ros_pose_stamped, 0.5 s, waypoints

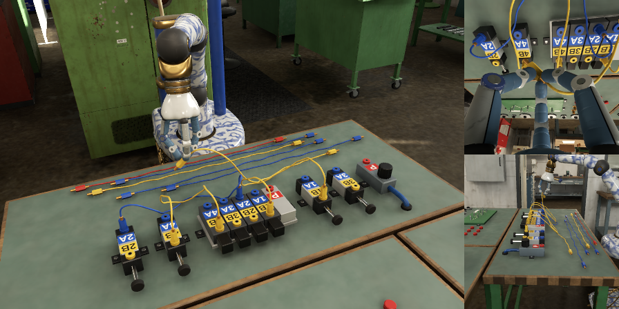R 612 -186 218, 23 -6 -97, 57 82 8, 10, tips 0 -17 146, 9 3 144, -10 5 146. Base. Camera 1383 -368 701, -79 31 -53, 39 92 -3
pose: {position: {x: 0.6123, y: -0.1857, z: 0.2181}, orientation: {x: 0.303, y: 0.946, z: 0.005, w: 0.118}}
gripper: {position: 0.0095}
thumb: {thumb_x: 0.0000, thumb_y: -0.0173, thumb_z: 0.1463}
index: {index_x: 0.0090, index_y: 0.0034, index_z: 0.1444}
middle: {middle_x: -0.0102, middle_y: 0.0051, middle_z: 0.1457}
base: {forward: 0.0000, left: 0.0000, turn_left: 0.000}

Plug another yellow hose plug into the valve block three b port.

pose: {position: {x: 0.6853, y: -0.1213, z: 0.1866}, orientation: {x: 0.416, y: 0.871, z: 0.205, w: 0.165}}
gripper: {position: 0.0000}
index: {index_x: 0.0010, index_y: 0.0024, index_z: 0.1411}
middle: {middle_x: -0.0031, middle_y: 0.0045, middle_z: 0.1426}
base: {forward: 0.0000, left: -0.0001, turn_left: 0.000}
